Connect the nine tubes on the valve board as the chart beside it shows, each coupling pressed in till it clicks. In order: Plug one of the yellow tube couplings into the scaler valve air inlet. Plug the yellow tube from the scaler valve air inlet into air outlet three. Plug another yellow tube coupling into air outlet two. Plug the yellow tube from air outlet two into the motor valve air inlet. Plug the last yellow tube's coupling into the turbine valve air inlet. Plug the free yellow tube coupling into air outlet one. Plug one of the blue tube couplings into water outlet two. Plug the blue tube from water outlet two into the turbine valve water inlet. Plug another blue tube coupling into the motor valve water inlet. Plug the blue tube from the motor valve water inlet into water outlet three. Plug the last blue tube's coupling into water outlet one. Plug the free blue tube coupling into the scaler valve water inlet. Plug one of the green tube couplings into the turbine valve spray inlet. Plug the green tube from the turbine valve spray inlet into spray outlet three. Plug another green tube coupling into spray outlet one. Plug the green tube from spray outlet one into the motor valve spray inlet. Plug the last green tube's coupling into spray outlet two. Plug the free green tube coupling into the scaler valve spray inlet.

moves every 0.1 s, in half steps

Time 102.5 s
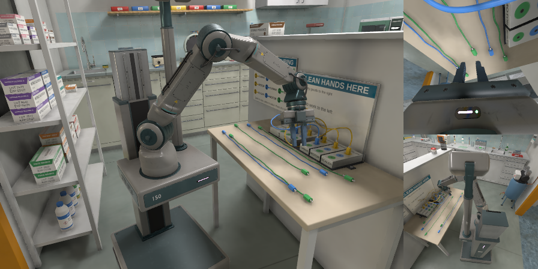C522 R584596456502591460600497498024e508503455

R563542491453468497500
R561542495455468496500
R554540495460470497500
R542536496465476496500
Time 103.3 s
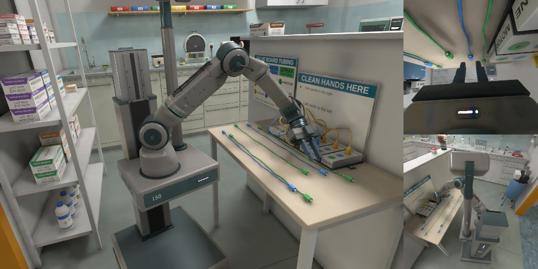C522 R600610454524565427595500531024e524517468

hold
hold
hold
hold
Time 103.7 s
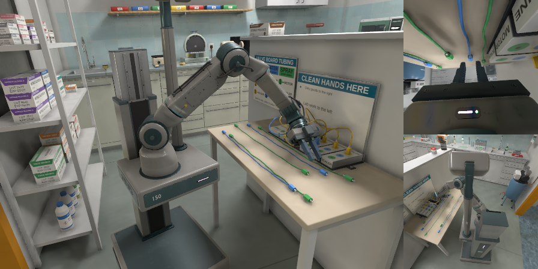C522 R600610454524565427595500531024e524517468

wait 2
R503506488
R507514472499500498500
R510522463
R511524464
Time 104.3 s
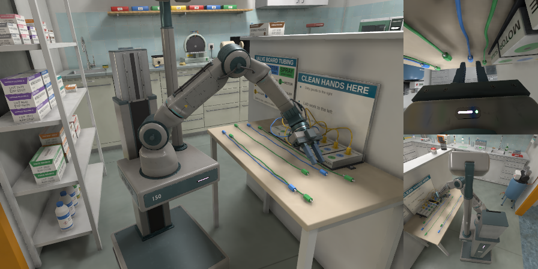C522 R602613450524564427595500531024e525518467

R509522468
R507520475
R504512485
R502506493
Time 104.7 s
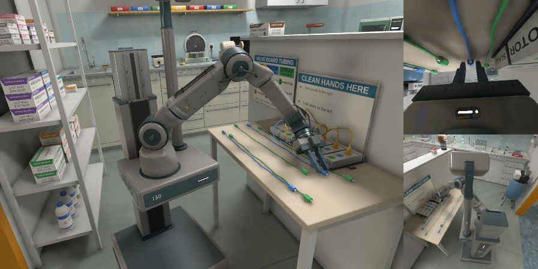C522 R603617444524564427595500531024e527521465

R500502497
hold
R499500498500500500476
R500500500
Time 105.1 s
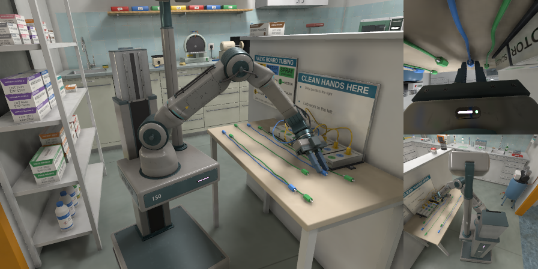C522 R603617444524564427595500531014e527521464

hold
hold
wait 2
R498484501507504502500
R497470502515510504500
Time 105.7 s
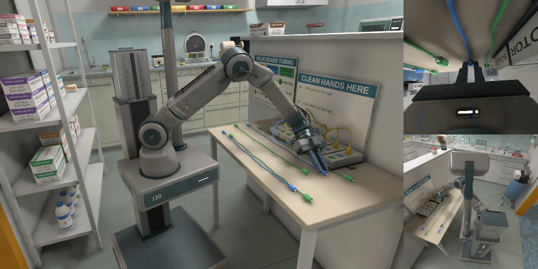C522 R603616444523565428595500530014e527520464

R494460505524516502500
R490460507530520503500
R487464512534524502500
R486472515540528500500
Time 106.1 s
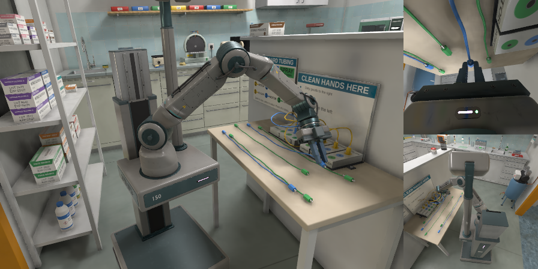C522 R601608446512579440599497516014e522516458

R486478518544530499500
R486478518544530499500
R485478521544530499500
R487480522544530499500
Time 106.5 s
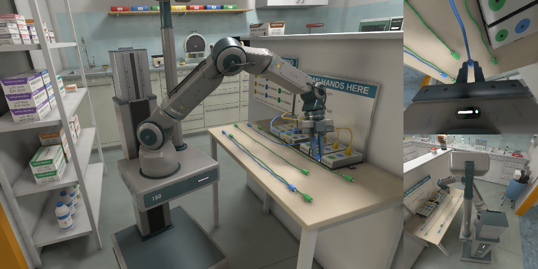C522 R598603450502594466600495493014e519513449

R491480522545530497500
R498482524544530495500
R505486526543530491500
R514490529542530486500
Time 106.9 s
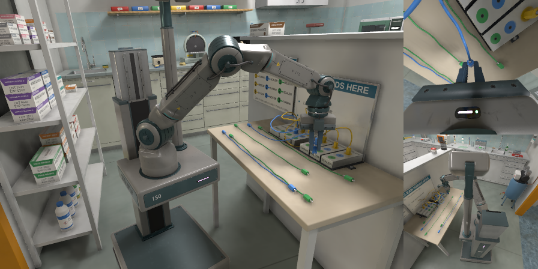C522 R598600455502600497595497470014e515512441

R524492532541532482500
R529496533539532479500
R532496533539530479500
R534496532538530477500
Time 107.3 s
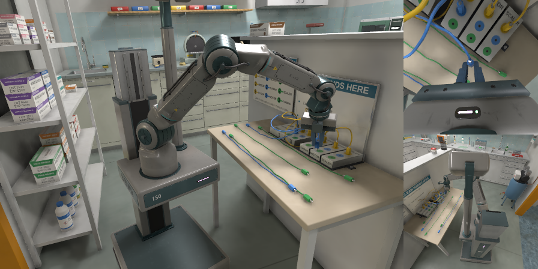C522 R603599463518595524585497448014e511512434

R537498533536528478500
R539500536532526479500
R543506538527522483500
R545512541521518485500
